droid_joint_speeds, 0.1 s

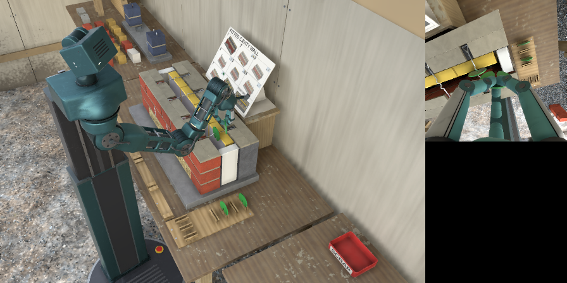R joints -86 49 98 22 -108 159, 76 526 1152, 1 6 -100, 51 -86 -4, 2, tips 0 -8 152, 7 4 153, -10 6 153. Torso joints 741. Base. Camera 1075 -298 2245, -58 44 -68, 60 80 0

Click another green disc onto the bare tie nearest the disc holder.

[-0.48, 0.12, -0.31, -0.13, 0.12, -0.05, 1.00, 0.000, 0.000, 0.000, 0.000, 0.000, 0.000, 0.000, 0.000, 0.000, 0.000, 0.000, 0.000, 0.00]
